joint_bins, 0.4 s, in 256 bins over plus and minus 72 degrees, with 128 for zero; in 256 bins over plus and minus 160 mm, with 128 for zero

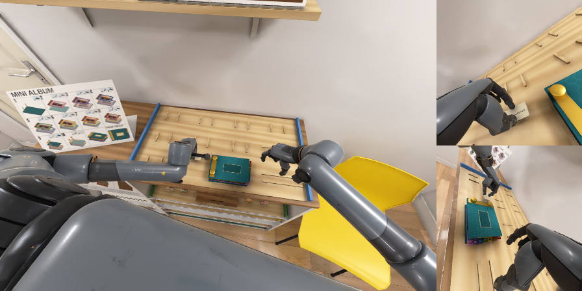R joints 16 48 -44 121 44 -58 0, 471 -90 119, 0 -2 -100, 56 83 -2, 47, tips 17 3 123, 27 89 125, 6 44 75, -13 40 67. L joints 12 66 -63 120 0 -66 100, 447 256 50, 0 0 -100, -93 -37 0, 2, tips 16 -34 123, 25 -61 124, 6 -44 65, -13 -41 58. Torso joints 823. Base. Head 19 56. Camera 117 23 705, 53 18 -83, 32 -95 0

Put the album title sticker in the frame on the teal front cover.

128 128 128 128 128 128 128 123 128 128 128 128 128 128 128 128 128 128 128 128 137 118 125 139 131 105 126 0 128 128 128 128 128 128 128 127 127 128 128 128 128 128 128 128 128 128
